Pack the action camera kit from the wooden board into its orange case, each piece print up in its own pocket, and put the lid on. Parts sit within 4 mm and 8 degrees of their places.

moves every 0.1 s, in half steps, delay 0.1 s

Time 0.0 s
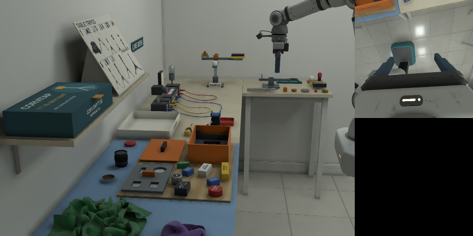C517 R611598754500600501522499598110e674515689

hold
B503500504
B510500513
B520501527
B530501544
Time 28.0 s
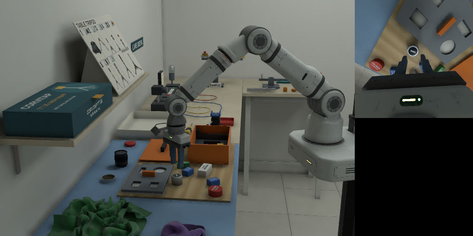C517 R494665633500600500440500580036e568551653

hold
hold
R502500501
hold
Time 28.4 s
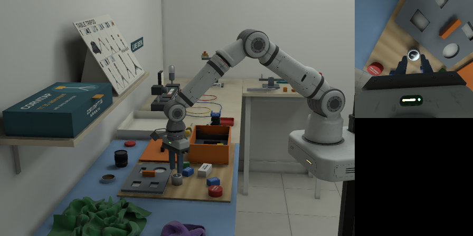C517 R494668632499600500441500580036e566553652

R500500500
hold
hold
R500500500500500500514
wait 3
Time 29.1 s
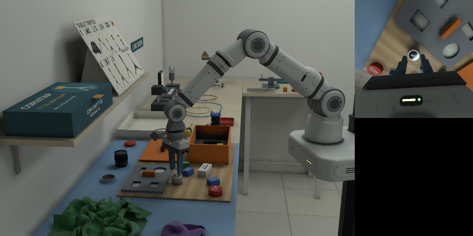C517 R494668632499600500441500580040e566553652

hold
hold
R502502501
R502506501
R502516501
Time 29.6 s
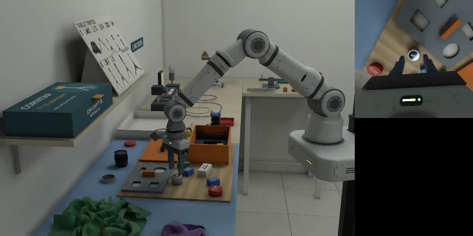C517 R494668632499600500441500580050e566553652

R501526498
R501534498
R500534500
R500528500
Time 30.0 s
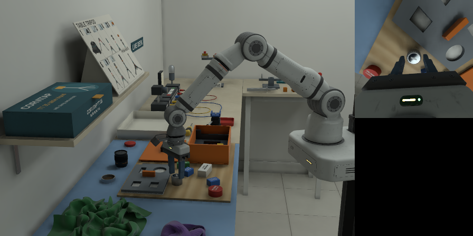C517 R494674632499600500441500580050e564556652

R500518500
R500508500
hold
hold
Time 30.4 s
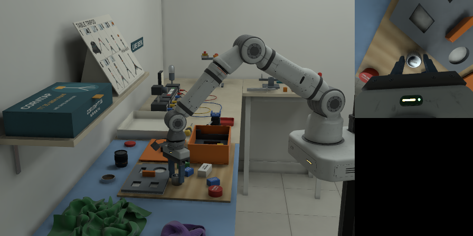C517 R494678632499600500441500580050e563558651

hold
R500500500500500500460
R500500500500500500460
R500500500500500500460
R500500500500500500460
R500500500500500500490
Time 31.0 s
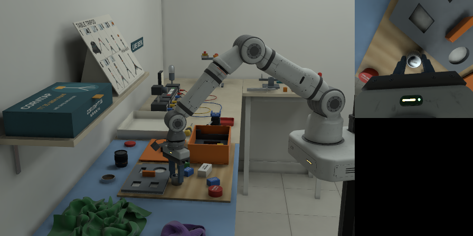C517 R494678632499600500441500580041e563558651

R500500500500500500490
R500494500500500500490
R500484500
R503466505
R505446512
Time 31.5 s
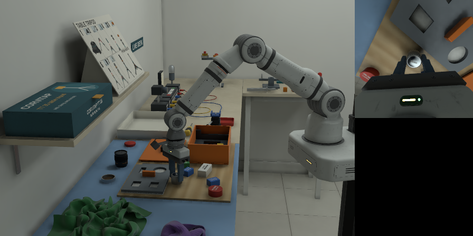C517 R494676632500600500441500580040e563558651

R511430530
R519426554
R527430576
R532440589
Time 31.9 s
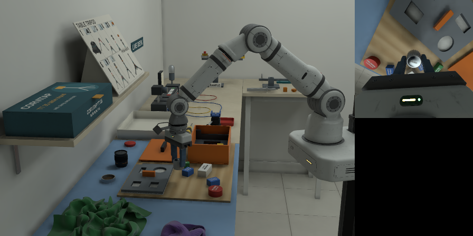C517 R497663640499600500440500580040e569549656

R535452594
R535462600
R535470602
R537478604
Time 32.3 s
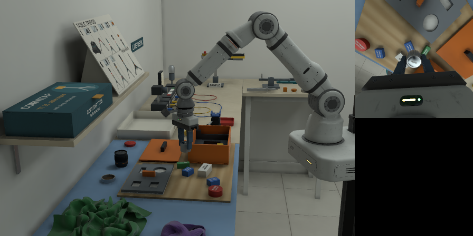C517 R504653660499600499440500580040e577539666

R537486604
R536490605
R536496605
R536504605
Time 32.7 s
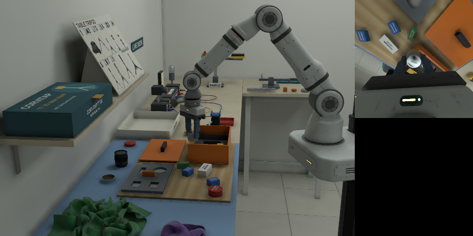C517 R512650681499600500440500580040e583533676

R535514602
R535524602
R534536595
R530550587
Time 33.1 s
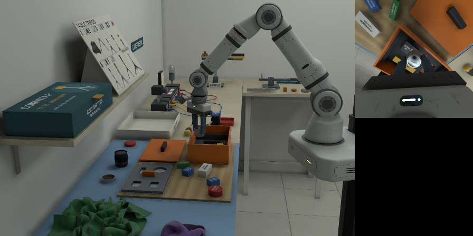C517 R518653699499600500441500580040e586532685

R523558565
R516560540
R507548519
R502534507
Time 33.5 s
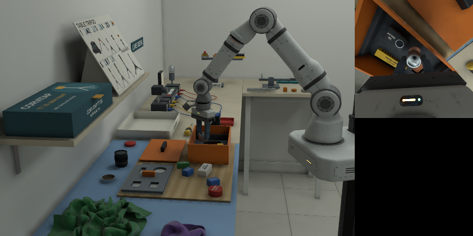C517 R524666714500600500441500580040e583536694

R502520501
hold
hold
hold
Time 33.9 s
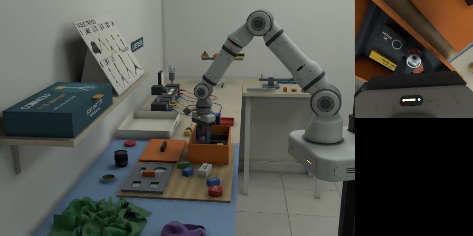C517 R524669714499600500440500580040e580539695

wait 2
R500504500
R500510500
R500514500
R500514500
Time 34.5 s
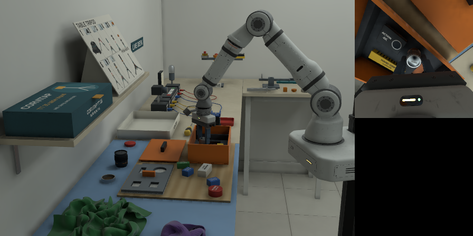C517 R524671714499600500441500580040e580539695

R500514500
R500514500
R500514500
R500512500
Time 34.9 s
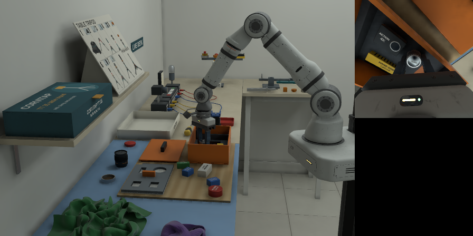C517 R524674714500600500441500580040e578541696

R500510500
R500506500
hold
R500500500
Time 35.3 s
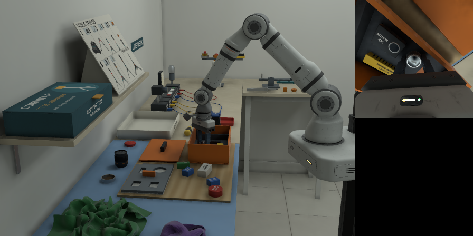C517 R524676714499600500441500580040e577542696

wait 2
R500498500499500502510
hold
R502498501500500500500
R500496500
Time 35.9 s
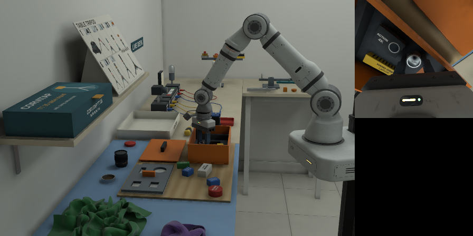C517 R524676714499600500440500580045e577542696

R500488500
R501476498
R501456490500498500500
R500440476500496500500
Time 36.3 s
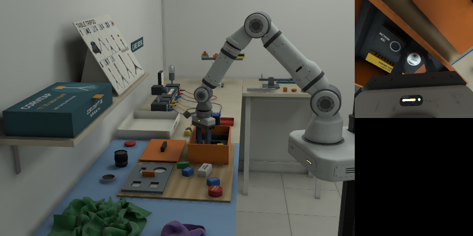C517 R524672714499600500440500580050e578541696

R499434449500488500500
R499440422500478500500
R497452402500472500500
R498466392498468499500
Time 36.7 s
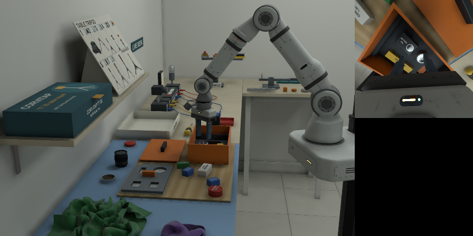C517 R523660702499600500432499573050e585534689

R498480390498466499500
R499490388500466500500
R499498388500468500500
R499506388500468500500
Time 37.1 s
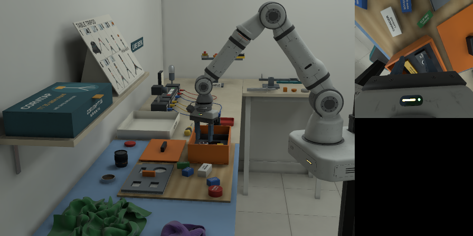C517 R523656679499600500417499556050e587530677

R497520394498470499500
R498532405498474499500
R498544429499484502500
R500548455499492502500
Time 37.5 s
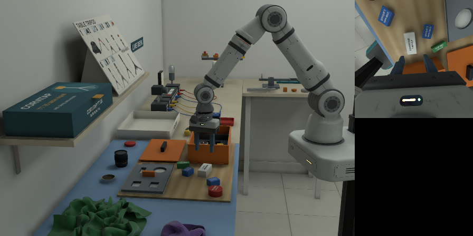C517 R522661659500600500408500538050e585532667

R501540480
R500526494
R500512500
hold
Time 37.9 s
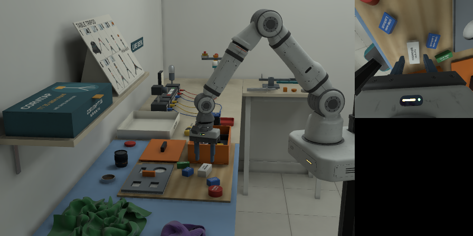C517 R522668655500600500407500536050e580536664

R500500500
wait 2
R500504500
R500510500
R500522500
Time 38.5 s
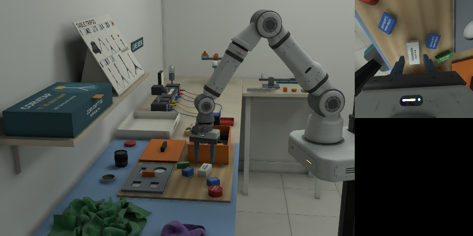C517 R522669655499600500407500537050e579537664

R500532500
R500534500
R500530500
R500522500
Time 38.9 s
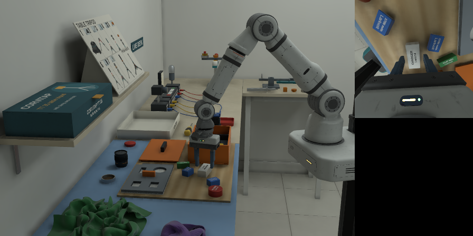C517 R522675655500600500407500537050e576540663

R500514500
hold
R502502501
hold
